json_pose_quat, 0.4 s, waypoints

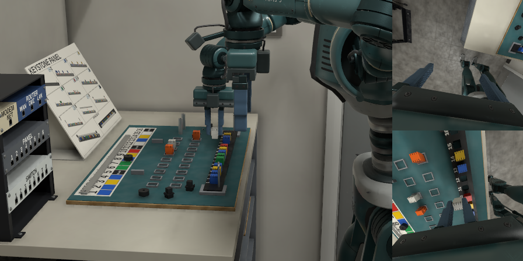R 414 -307 962, 1 0 -100, -100 0 -1, 21. L 292 297 1180, 0 0 -100, 0 -100 0, 110. Base. Camera 216 1381 1487, 14 -95 -30, -99 -14 -2
{"right": {"position": [0.414, -0.307, 0.962], "rotation": [0.001, -0.706, 0.709, -0.004], "gripper": 0.021}, "left": {"position": [0.292, 0.297, 1.180], "rotation": [0.001, 1.000, 0.001, 0.000], "gripper": 0.110}, "base": [0.000, 0.000, 0.000]}

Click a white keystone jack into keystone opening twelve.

{"right": {"position": [0.388, -0.349, 0.938], "rotation": [0.001, -0.708, 0.706, -0.001], "gripper": 0.000}, "left": {"rotation": [0.000, 1.000, 0.001, 0.000]}}
